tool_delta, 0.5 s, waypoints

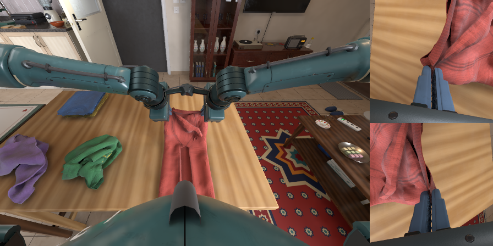R 71 326 382, -15 83 53, 0 -54 84, 4. L -60 325 385, 14 83 54, 0 55 -84, 4. Base. Head 0 45. Camera 1282, 0 71 71, 100 0 0

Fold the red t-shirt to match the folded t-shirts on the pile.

R500503503500500500496 L500497502500500500502 B497500500
